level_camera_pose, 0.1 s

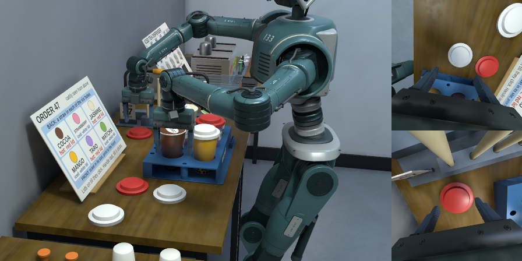R -201 709 1836, 0 100 1, 98 0 -19, 83. L -54 628 1393, 1 100 0, -98 1 19, 83. Base. Camera 769, 1 38 93, 100 -1 0
R450677709500600501598500481083 L486657598501600500402501519083 B500500500

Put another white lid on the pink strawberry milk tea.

L484669594500600499402501519083
